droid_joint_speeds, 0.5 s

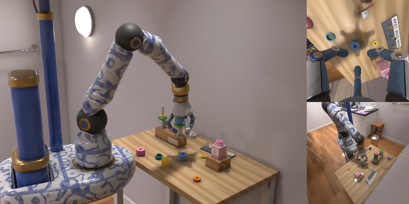R joints 43 22 56 120 -26 43 67, 458 38 124, 11 2 -99, 78 -62 7, 50, tips 0 -33 134, 28 16 134, -29 16 134. Torso joints 514. Base. Camera -187 -1230 725, 35 88 -31, 93 -37 0

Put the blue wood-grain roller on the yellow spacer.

[-0.20, 0.32, -0.22, -0.08, -0.22, 0.02, 0.13, 0.65, 0.000, 0.000, 0.000, 0.000, 0.000, 0.000, 0.000, 0.000, 0.000, 0.000, 0.000, 0.000, 0.000]
